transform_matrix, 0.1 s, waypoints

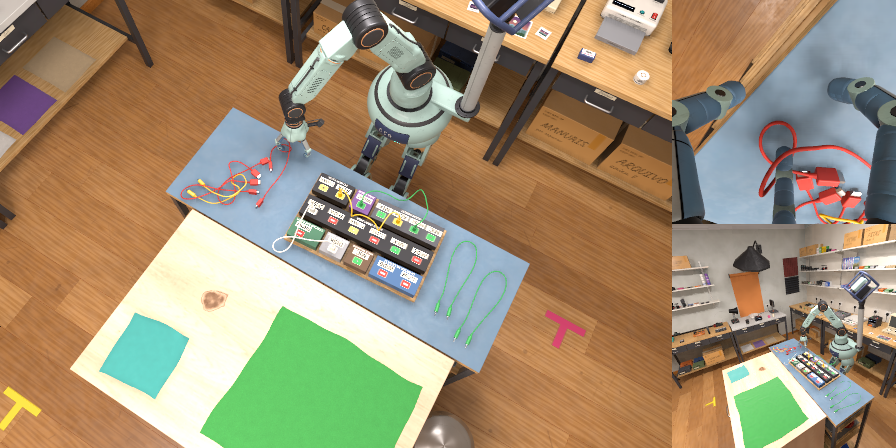R 329 -244 26, -1 0 -100, 97 24 -1, 79, tips 0 -44 146, 42 24 147, -43 25 147. Base. Camera 1095 351 1626, -34 -18 -92, -52 85 2
matrix: -0.241 0.970 -0.006 0.329 0.971 0.241 -0.001 -0.244 0.001 -0.006 -1.000 0.026; gripper: 0.079; thumb: 0.000 -0.044 0.146; index: 0.042 0.024 0.147; middle: -0.043 0.025 0.147
base: 0.000 0.000 0.000

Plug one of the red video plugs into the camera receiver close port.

matrix: -0.247 0.969 -0.002 0.330 0.969 0.247 0.000 -0.244 0.000 -0.001 -1.000 0.027; gripper: 0.075; index: 0.039 0.023 0.147; middle: -0.039 0.023 0.147
